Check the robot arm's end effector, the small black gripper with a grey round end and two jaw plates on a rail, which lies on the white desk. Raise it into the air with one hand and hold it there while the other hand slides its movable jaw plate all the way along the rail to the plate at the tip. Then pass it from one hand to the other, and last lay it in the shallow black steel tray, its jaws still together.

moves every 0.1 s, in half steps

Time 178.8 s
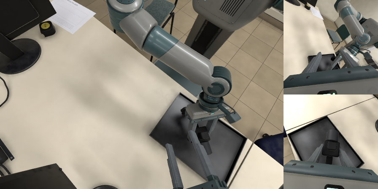C570 R565642256510585448402500481060e493573345 L535610254492545589561432540080e600564254

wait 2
R499496504
hold
L503496507
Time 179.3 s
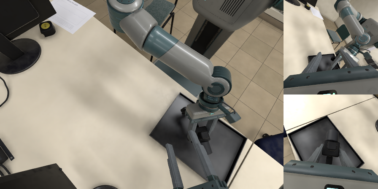C570 R565642256510585448402500481060e493573345 L535610254492545589561432540080e600564254

R499494504
hold
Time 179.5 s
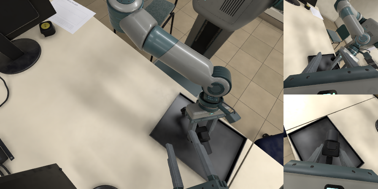C570 R565642256510585448402500481060e493573345 L536610254492545589561432540080e600564254

hold
hold
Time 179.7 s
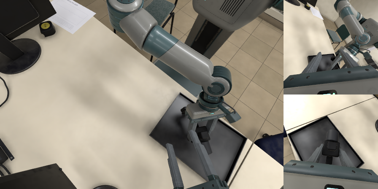C570 R565642256510585448402500481060e492573345 L536609254492545589561432540080e600564254

R499512504498500500500
R500530502
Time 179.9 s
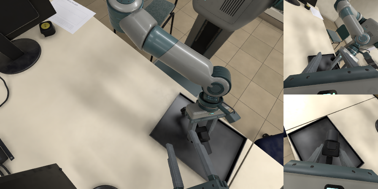C570 R565643256510585448402500481060e492573345 L536609254492545589561432540080e600564254

R499542504
R500538502
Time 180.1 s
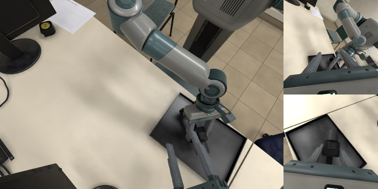C570 R565647256510585448402500481060e493576345 L536609254492545589561432540080e600564254

R500530502
R499522504
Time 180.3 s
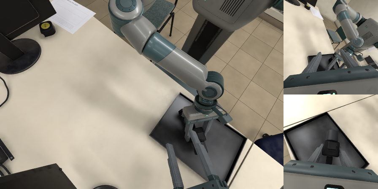C570 R565650256510585448402500481060e493578345 L536609254492545589561432540080e600564254

R499512504
R499504504
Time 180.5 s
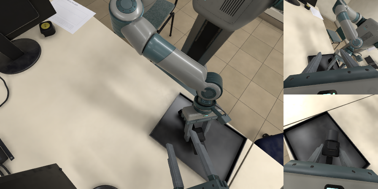C570 R564651256510585448402500481060e493579345 L536609254492545589561432540080e600564254

hold
hold
R499502504500500498526
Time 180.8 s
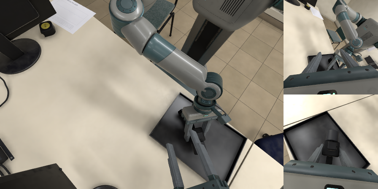C570 R564651256510585448402500481060e493579345 L536609254492545589561432540080e600564254

hold
hold
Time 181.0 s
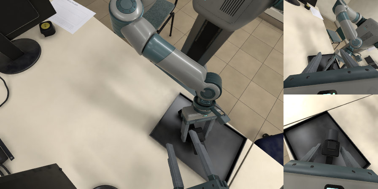C570 R564651256511585448402501481086e493579345 L536610254492545589561432540080e600564254

hold
R500482510
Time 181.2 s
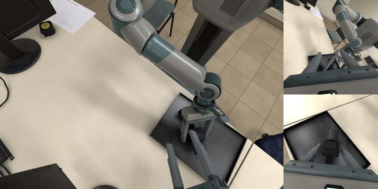C570 R564651256511585448402501481086e493579345 L536609254492545589561432540080e600564254

R496456524
R493422537
